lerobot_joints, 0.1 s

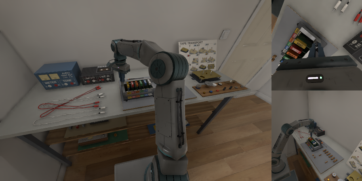R joints 12 28 37 76 -16 82 -112, 587 118 117, 0 0 -100, 68 73 0, 8. Torso joints 332. Base. Camera 7 134 503, 75 -14 -65, -19 -98 0
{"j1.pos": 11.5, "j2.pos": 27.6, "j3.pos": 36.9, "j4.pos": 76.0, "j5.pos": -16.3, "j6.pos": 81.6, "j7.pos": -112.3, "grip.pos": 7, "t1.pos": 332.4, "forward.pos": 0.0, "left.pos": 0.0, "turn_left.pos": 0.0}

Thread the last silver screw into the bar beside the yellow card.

{"j1.pos": 7.8, "j2.pos": 26.4, "j3.pos": 30.5, "j4.pos": 76.3, "j5.pos": -13.1, "j6.pos": 80.8, "j7.pos": -84.6, "grip.pos": 0, "t1.pos": 332.2, "forward.pos": 0.0, "left.pos": 0.0, "turn_left.pos": 0.0}
